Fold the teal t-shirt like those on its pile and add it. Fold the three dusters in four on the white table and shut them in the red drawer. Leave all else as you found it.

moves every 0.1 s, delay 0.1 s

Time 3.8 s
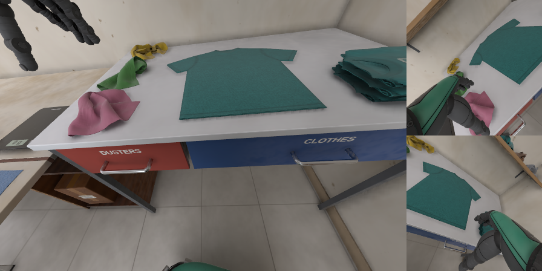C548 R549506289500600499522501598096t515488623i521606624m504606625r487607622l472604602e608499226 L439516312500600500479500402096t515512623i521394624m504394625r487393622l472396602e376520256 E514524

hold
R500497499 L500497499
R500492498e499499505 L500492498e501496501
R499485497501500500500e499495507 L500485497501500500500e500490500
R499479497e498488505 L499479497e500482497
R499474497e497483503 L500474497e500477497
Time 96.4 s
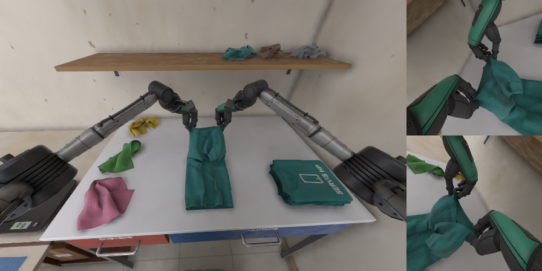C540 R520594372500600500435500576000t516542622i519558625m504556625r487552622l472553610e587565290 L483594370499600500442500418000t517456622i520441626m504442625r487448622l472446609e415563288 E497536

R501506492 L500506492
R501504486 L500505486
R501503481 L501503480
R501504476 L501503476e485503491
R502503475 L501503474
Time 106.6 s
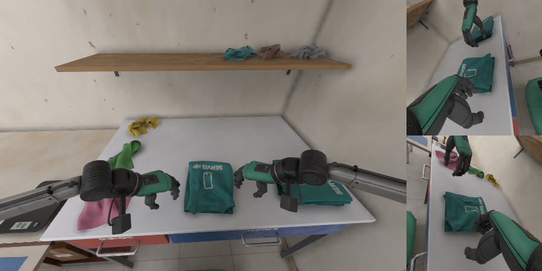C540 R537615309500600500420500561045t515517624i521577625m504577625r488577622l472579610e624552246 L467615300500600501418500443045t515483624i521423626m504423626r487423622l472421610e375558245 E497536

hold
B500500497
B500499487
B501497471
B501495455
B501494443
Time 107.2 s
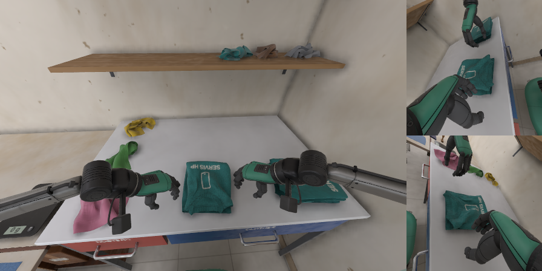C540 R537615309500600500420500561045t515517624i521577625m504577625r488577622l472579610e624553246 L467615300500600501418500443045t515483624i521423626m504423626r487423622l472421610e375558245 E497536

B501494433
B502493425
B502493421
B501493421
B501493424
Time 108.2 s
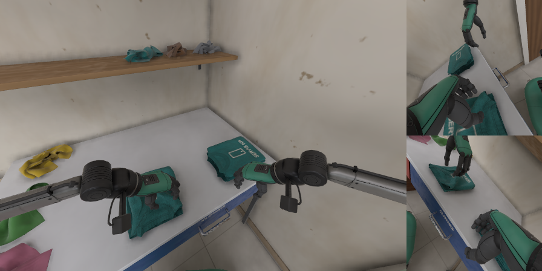C540 R536615309500600500420500561045t515517624i521577625m504577625r488577622l472579610e623552246 L467615300499600501418500443045t515483624i521423626m504423626r487423622l472421610e374558245 E497536

hold
hold
hold
hold
hold
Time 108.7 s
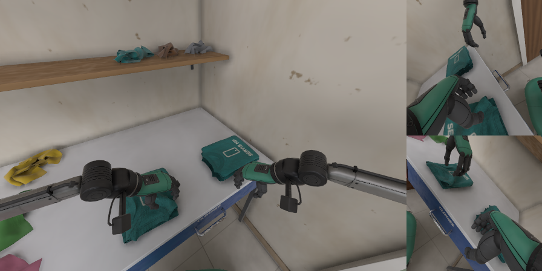C540 R537615309500600500420500561045t515517624i521577625m504577625r488577622l472579610e624552246 L467615300500600501418500443045t515483624i521423626m504423626r487423622l472421610e375558245 E497536

R481496508500499500500 L485498502499495500500m500501500
R463492515499498499500t500501500 L471496504499489501500i500501500r500501500l500501500
R451491519m500499500 L462495505499486501500
R451492519499498498500r500499500 L463496505499486501500t500499500
R453493518i500499500 L465497506498486501500
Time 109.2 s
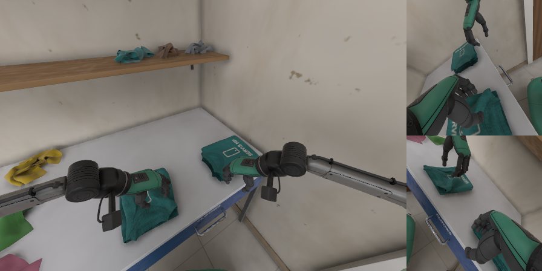C540 R525613313501600499419501559044t515517624i521577625m504577625r488577622l472579610e617565256 L458614301499600500425499434044t515483624i521424626m504424626r487423622l472421609e372553238 E497536

R455494517500498499500l500499500 L468498506498486501500
R456495516500498499500 L470498507499486501500
R457496515499498499500i500501500 L472499507499486501500m500501500r500501500
R458497514499498499500i500499500m500499500e461507530 L474499508499486501500
R459499513500498499500e462503527 L477500509498486501500
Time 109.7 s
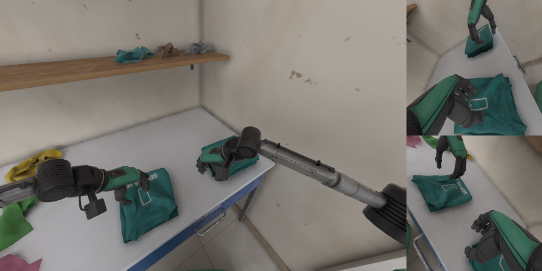C540 R502611322503600497417504556043t515518624i521576625m504576625r488576622l472578610e597577276 L442613305498600497444496418043t515482624i521424626m504424626r487424622l472421610e370544229 E497536

R460500513500498499500 L479500510498487501500
R461501512 L481501510499489501500
R462502512500499499500 L483502510499490501500
R463503511500499499500 L483503510499489500500
R464505511500498499500 L484504511499489500500
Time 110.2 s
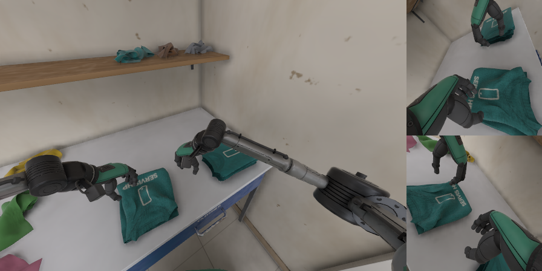C540 R483611328506600496416507554042t515518624i521575625m504575625r488576622l472578610e578578287 L431613309498600494462494408043t515482624i521424626m504425626r487424622l472421610e370543227 E497536

R464506510 L484505511499490501500
R465508509500499500500 L486506510499490501500
R466509509500499500500 L486507510499490501500
R467510508500499499500 L488508510499490500500
R467511508500499499500 L489509510499490500500
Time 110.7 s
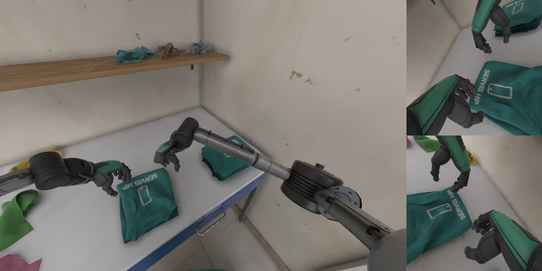C540 R465615333507600495415509552042t515518624i521575625m504575625r488576622l472578610e560578292 L423616314498600492480492402043t515482624i521424626m504425626r487424622l472421610e370544229 E497536

R468513507500499499500 L490509510499489500500
R471512506500499500500 L491509510499490501500
R482508503500499500500 L495506507499494501500
hold
hold
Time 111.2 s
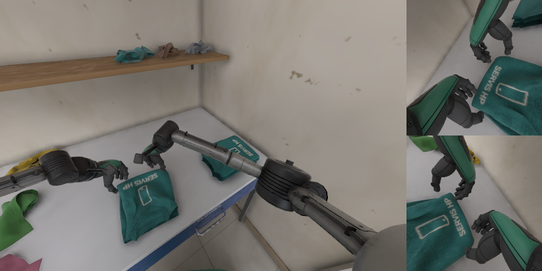C540 R450620336509599494414511550042t515518624i521575625m504575625r488576622l472578610e544576293 L419621319500599490496490401043t515482624i521424626m504425626r487424622l472421610e371548233 E497536

hold
hold
R497503503i500501500m500501500l500501500 L499502506m500499500r500499500
R495506507500499500500t500499500i500502500m500502500r500501500 L498505511t500501500i500499500r500498500l501499500
R494508508e492494502 L497507514500501500500
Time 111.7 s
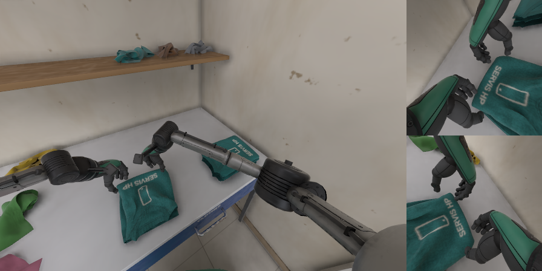C540 R450621337509599495414511550042t515518624i521575625m504575625r488576622l472578610e543576293 L419621320499599490496489401043t515482624i521424626m504425626r487424622l472421610e370548233 E497536

R495508508500499500500t500498500i500502500m500502500r500502500l500501500e494492503 L498508512t500502500i500498500m500498500l500499500
R496509506500499500500m500501500e494493502 L498508510500502500500t500501500
R496509505m500501500l500502500e494495501 L499509508t500502500r500499500l500499500
R497510504501498500500t500499500r500501500e496496501 L498510507t500501500
R499511502e498497501 L500512504501501500500
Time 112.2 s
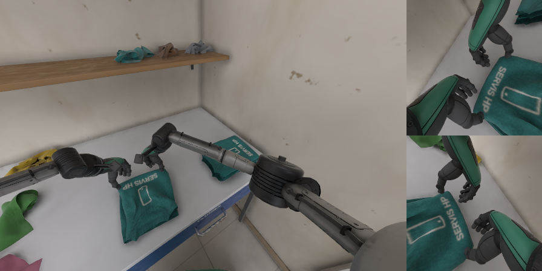C540 R448625340509599495413511548046t515516624i521577625m504578625r488578622l472580610e540573293 L417625325499599489494489401047t515484624i521422626m504422626r487422622l472420610e372553237 E497536

R499513501e499497501 L500513502
R500515500e499496502 L500516500
R500519500e499496502 L500519499
R500519500e498496501 L500518500
R500516500e498498501 L500515500
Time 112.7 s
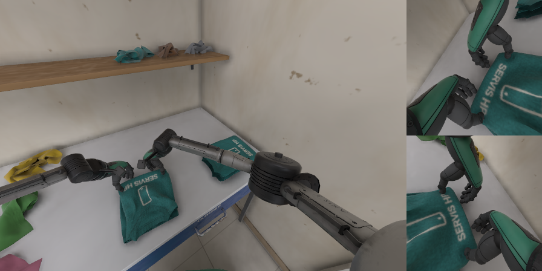C540 R447633341510599495412511547047t515516624i521578625m504578625r488579622l472581610e539572294 L417632327499599490493490401047t515484624i521422626m504422626r487422622l473420610e373556239 E497536

R500510500e498498500 L500511500
R501506500e499499500 L501507499
hold
L500503499499500500500i500499500
Li500499500m501499500
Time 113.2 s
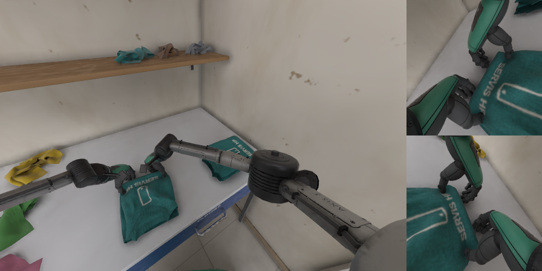C540 R447637341510599496412511547047t515515624i521578625m504578625r488579622l472581610e537571295 L417637327499600491493490401047t515485624i521423626m504422625r487422622l473420610e373558240 E497536

Rt501503500i500499500m500499500r500495500l500496500 Lt501497500i500502500m500501500r500504500l500504500
Rt501507499i500497500m500498499r500494500l500494500 Lt501493500i500504500m500502500r500507500l500507500
Rt500501500i500500501m500499500r500496500l500498500 Lt501487498i500507499m500504499
R501502500t500507500i500497500m500498500r500497500l500497500 Lt501482497i500510498m500505499
Rt500501500i500499500r500502500l500501500 Lt501487498m500505499r500503500l500503500
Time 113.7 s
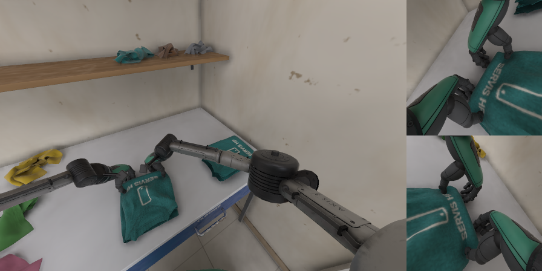C540 R447637341510599495412511547044t515517624i521576625m504577625r488574622l472576610e537571295 L417637327499599490493490401040t515480624i521426625m504424625r487428622l473426610e373558240 E497536

Rt500504500i500497500r500497500l501496499 Lt500494500i500504500m500503500r500503500l500504500
Rt501510499i500495500m500497500 Lt500500501i500501501r500504500l500504500
Rt501512498i500494499m500497499r500496500l500496500 L499502500t500502501m500502501r500504500l500504500
Rt501514498i500493499m500496499r500497500l500497500 Lm500501500r500502500l500502500
R501502500t501509499m500497500r500497500l500497500 L499502498t500504500i500498500m500499500r500498500l500498500
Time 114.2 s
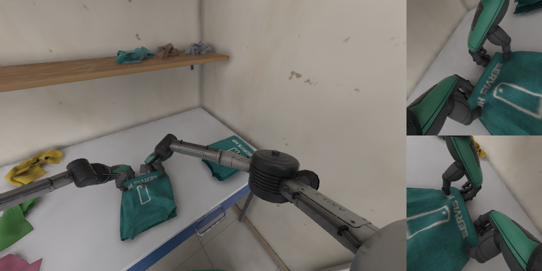C540 R447637341510599495412511547033t515523623i521571625m504573625r488571622l473573609e538571295 L417637327499599489493489401026t515471623i521432625m504429625r487433622l472431610e373558241 E497536

Rm500497500r500497500l500497500 Lt500505501i500497500m500499500r500495500l500495500
R502502499t500503500i500498500r500497500l500497500 L499502497t500506501r500495500l500495500
R502502499i500498500m500498500r500497500l500497500 Lt500502501i500501500r500501500l500501500
R503502499t500501500r500497500l500497500 L499502497t500496500i500504500m500501500r500505500l500505500
R503502499t500505499i500495499m500497500 L499502497t501490498i500507499m500503499
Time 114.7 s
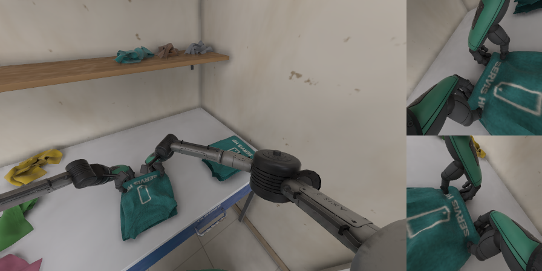C540 R448637341510599496412511547023t515530623i521567625m504569625r488566622l473568609e539571295 L417637326499599490493490401031t515475624i521429625m504429625r487429622l472427610e373557240 E497536

R503503499r500498500l500498500 L499502496t501483496i500510498m500505499
R503503499t501509498i500493498m500496499 L499502496t501481494i499511497m500506499r500502500l500502500
R503502499r500498500l500499500 L499502497r500502500l500502500
R504502499t502513496i500491498m500496499l500499500 L499502497t501489496i499508498m500504499r500503500l500503500
R504503499m500496499r500498500l500498500 L499501497t501492498r500503500
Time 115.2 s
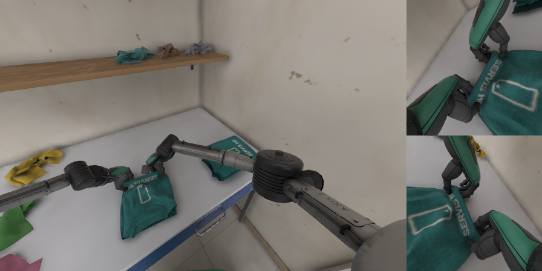C540 R449637340510599496412510547014t515535622i521564624m504565624r488563622l472565609e540571295 L417637325499599490493490401009t516460620i521437624m504435624r487435622l472433610e373557239 E497536

R504503499t502515494i499489497m500495499 L499501496t501489496i500509498m500504499l500502500
R504502499t501513495i499489497r500498500l500498500 L499502496i500510498r500502500l500502500
R504502499499500500500t501515494i499488496m500496499r500498500l500498500 L499502496t501486494i500512496m500505499r500502500l500502500
R504502499t501513495 L498502496r500502500l500502500
R504502499t502516494i499485496m500495499r500498500l500498500 L498501496t501483493i499515495m501505499r500502500
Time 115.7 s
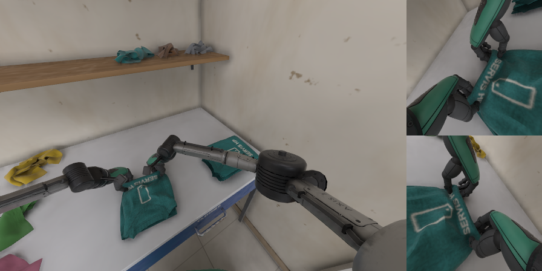C540 R450637339509599495412510547005t516541620i521562624m504562624r488561622l472562609e542571295 L417637323499599490493490401006t517458620i521437625m504437623r487438622l472437610e372556238 E497536

R504502499t502517493m500494499r500498500l500498500 Lm501505499r500502500l500502500
R504503499t502517492i500484495r500498500 L499502497t501482492
R504503500t502518492i500482494m501493498r500497500l500497500 L498502497i500517495m500506498r500502500
L498502497t502482492m500507498l500501500
Rt501517493i499483495
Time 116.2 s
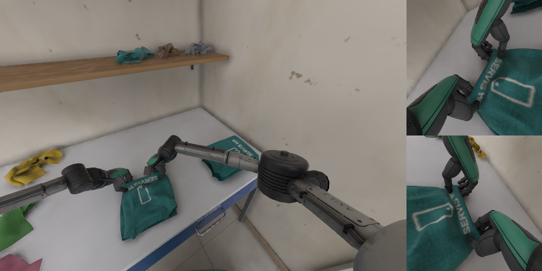C540 R451637339509599495412510546004t517542621i521562625m504560624r488558622l472559609e543572295 L417637322499599490493490401005t517457621i520437625m504438624r487441622l472439610e372555237 E497536

Rt501516493i499484495r500498499 L498502498t501481491i499517494r500501500l500501500
R504503501t501519491i498482493m500493497l500499500 Lt501480491i499518494m500507498r500502500l500502500
Rt501520491i498482493m500492497r500498500 L498502498
R504503500t501519492 L498502498
Ri499482494m500493498 Lt501479490i499519494m500508497
Rt502521490i499481493m500492497l500499500 Lr500501500l501501500
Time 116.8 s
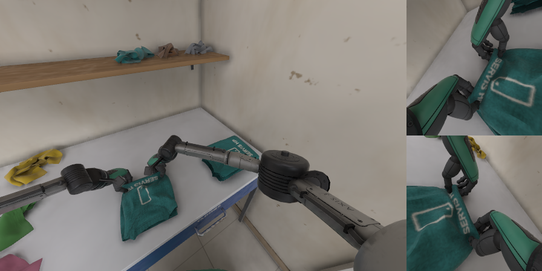C540 R451637338509600495412510546003t517542622i521562626m504559624r488555622l472557609e544572295 L417637322499599490493490401005t517457622i521437626m504439625r487443622l472442610e372555237 E497536

Rt502522490i499480493r500498499 L498502498i499520493
Rl500499500 Lm501508497r500502499
hold
Rt502522489i499479492m501491497l500499500
Rr500498500
hold
Lm500508497
Rt502523489 Lt501478489
Rl500499500 Ll500501500
Ri501478492
Rm501491496
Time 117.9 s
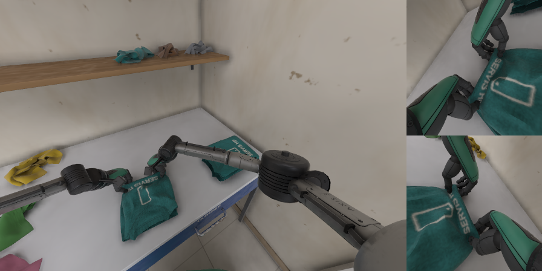C540 R451637338509599495412510546003t516542622i519562626m504559625r487553622l472555609e544572295 L418637322499599490493490401005t517458622i522437626m504439625r487445621l473443610e372555237 E497536

hold
hold
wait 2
R502500500 L499499499
R501496499 L500495499
R500491499 L500491500
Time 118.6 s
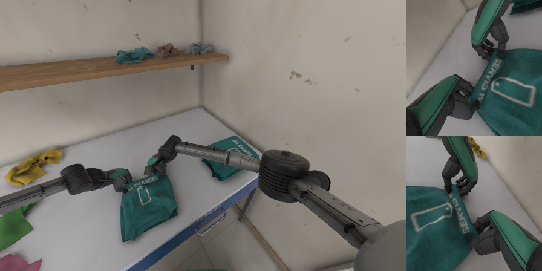C540 R451636338509599495412510547003t518542622i523561626m505559625r487553622l472554609e544571295 L418636322499599490493490401005t517458622i522437626m504439625r487445621l473443610e372555237 E497536

R499488499 L500488500m501508497
R500484499t501524488m500490496r500498500 L501484498
R501481498 L501481497
R502477496 L501477496
R503475494l501499500 L502475495
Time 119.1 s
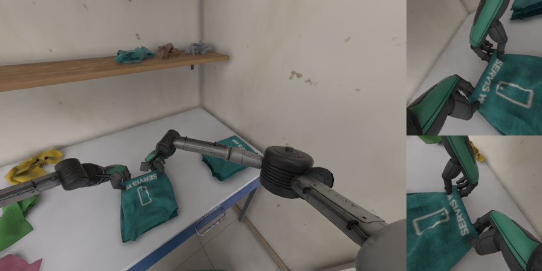C540 R451629337509599495412510547003t518541622i523561626m504558626r487552622l472554609e545569296 L418629321499599490493490401005t517458622i521438626m504439625r487445621l473443610e371553236 E497536

R504473494 L503473493
R504472494t501525488i497479492e510487506 L503472492
R504473492 L502472492
R504473492 L502473493
R503473492500501500500 L501473493500501500500
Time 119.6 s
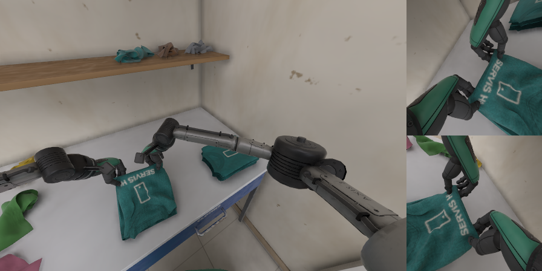C540 R452616334509599495412510547003t517541623i521561626m504558626r487552622l473553609e550564299 L420615318499599490493490401005t517458622i522438626m504439625r487445621l473443610e370546232 E497536

R503473492501502501500 L502473492501502500500
R503473491 L501472491501502500500
R503472490500502501500 L501472490501502500500
R503472490500502501500 L501472491501502500500
R502474490500502501500 L500474491501502500500
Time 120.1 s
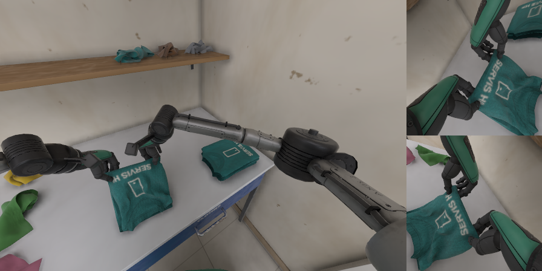C540 R453602329507600496413509549003t517541623i521561626m504558626r487552622l473553609e553559300 L421602314499600492490492401005t517458622i522438626m504439625r487445621l473443610e370540226 E497536

R502477490501502501500e504487503 L499477493501502499500
R501479490501503501500e504489502 L498479494501503499500
R501482490501505501500 L498482497501505499500t501477489
R501484490500507501500 L497483498502507500500e501496490
R501485490500508501500 L497485499502508500500
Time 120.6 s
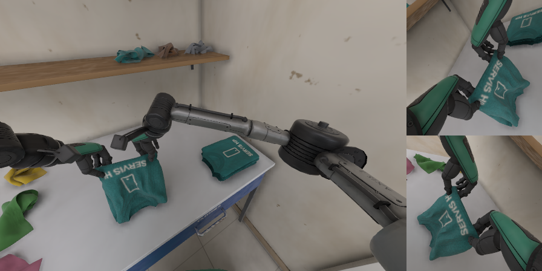C540 R454592324505600497416506554003t517541623i521561626m504558626r487552622l473553609e556555301 L420592311499600494484494401004t518458622i522438626m504439625r487445621l473443610e370535220 E497536

R501486491501508501500 L497486499501508499500i499520493m500509497
R501486490501508501500 L497487499501508499500
R500487490501508501500 L497487500502508499500i498520493r501501500
R500488490501508501500 L497487500502509500500t500476488r501502500l500501500
R500489490501508501500 L496488501502509499500i498520492
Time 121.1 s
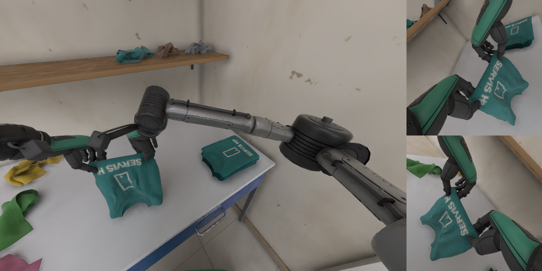C540 R454585319503600498425503566003t517541623i521561626m504558626r487552622l473553609e556552302 L419585310499600497471497404004t518458622i522438626m504440625r487445621l473444610e370533216 E497536

R500491490501509501500 L496490502502508499500
R499492490501509501500 L496492502502508499500
R498494490501508501500 L496494503502509500500
R498495491501507501500 L495496503502508500500
R499498494501505501500 L497498503501505499500
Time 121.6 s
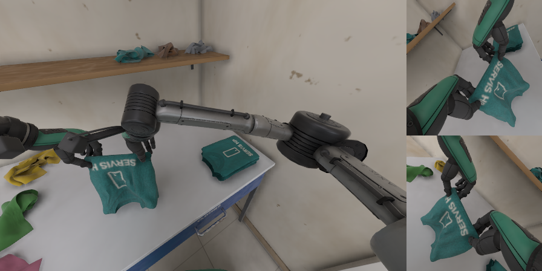C540 R453581315500600500435501576003t516541623i521561626m504558626r487552622l473553609e553550302 L417581311499600500457500410004t519458622i523438626m504440625r488446622l473444610e371532214 E497536

hold
L500499500
hold
R501499500
hold
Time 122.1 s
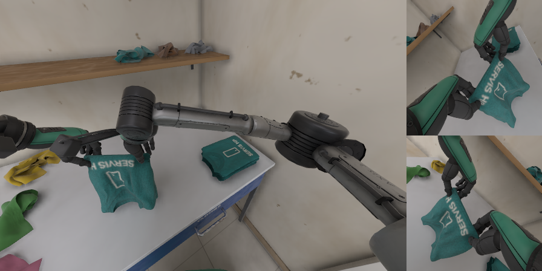C540 R453580314500600500437500578003t516541623i521561626m504558626r487552622l473553609e553550302 L417580312500600500454500411004t519458622i523438626m504440625r488446622l473444610e371532214 E497536

hold
hold
hold
hold
hold
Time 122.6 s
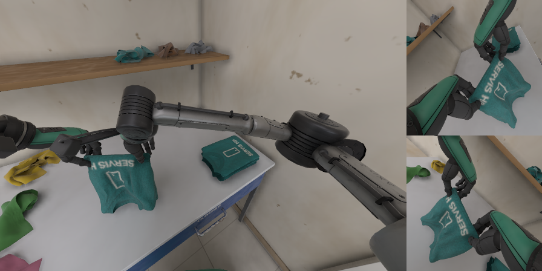C540 R453580314500600500437500578003t516541623i521561626m504558626r487552622l473553609e553550302 L417580312500600500454500411004t519458622i523438626m504440625r488446621l473444610e371532214 E497536

hold
hold
hold
hold
hold
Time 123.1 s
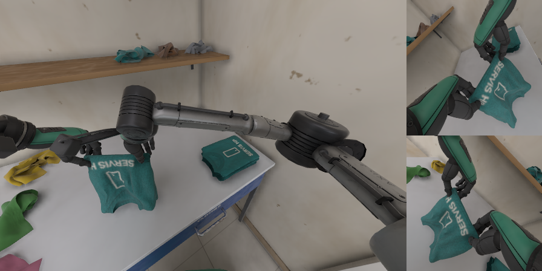C540 R453580314500600500437500578003t516541623i521561626m504558626r487552622l473553609e553550302 L417580312500600500454500411004t519458622i523438626m504440625r488446621l473444610e371532214 E497536

hold
hold
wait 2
R498500497500505500500 L498499504500505500500
R495499495500509500500 L496499507500509500500
R492499494500511500500 L495499509500512500500
